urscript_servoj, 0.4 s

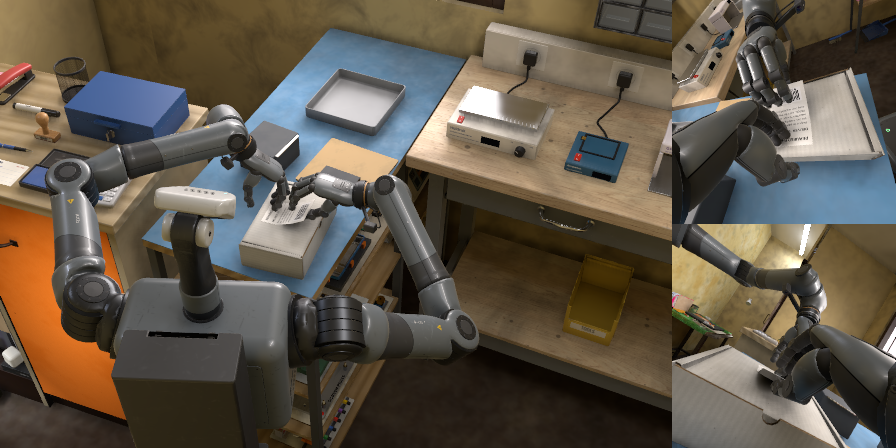R joints 21 51 -8 109 122 -60 -49, 533 -112 984, 7 70 -71, 20 68 70, 19, tips 17 28 124, 25 64 124, 6 64 124, -14 64 121. L joints 91 45 -75 91 110 -66 -15, 565 -23 971, -12 18 -98, -18 96 20, 38, tips 17 -18 123, 26 -74 125, 6 -72 124, -15 -75 121. Torso joints 582. Base. Camera -854 -299 2282, 72 6 -69, 6 -100 -2
servoj([0.3706, 0.8924, -0.1381, 1.9111, 2.1370, -1.0412, -0.8573]) # right
rq_move(204) # right
set_thumb([0.017, 0.028, 0.124]) # right
set_index([0.025, 0.064, 0.124]) # right
set_middle([0.006, 0.064, 0.124]) # right
set_ring([-0.014, 0.064, 0.121]) # right
servoj([1.5901, 0.7865, -1.3162, 1.5948, 1.9192, -1.1507, -0.2662]) # left
rq_move(155) # left
set_thumb([0.017, -0.018, 0.123]) # left
set_index([0.026, -0.074, 0.125]) # left
set_middle([0.006, -0.072, 0.124]) # left
set_ring([-0.015, -0.075, 0.121]) # left
set_torso([0.582])
set_base([0.000, 0.000, 0.0000])

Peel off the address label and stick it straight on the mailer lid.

servoj([0.3701, 0.8925, -0.1378, 1.9131, 2.1370, -1.0403, -0.8562]) # right
rq_move(208) # right
set_thumb([0.017, 0.030, 0.124]) # right
set_index([0.025, 0.063, 0.125]) # right
set_middle([0.006, 0.064, 0.125]) # right
servoj([1.5939, 0.8005, -1.3129, 1.6165, 1.9167, -1.1566, -0.2517]) # left
rq_move(146) # left
set_thumb([0.017, -0.018, 0.124]) # left
set_index([0.026, -0.075, 0.125]) # left
set_middle([0.006, -0.077, 0.125]) # left
set_base([0.000, 0.000, -0.0002])
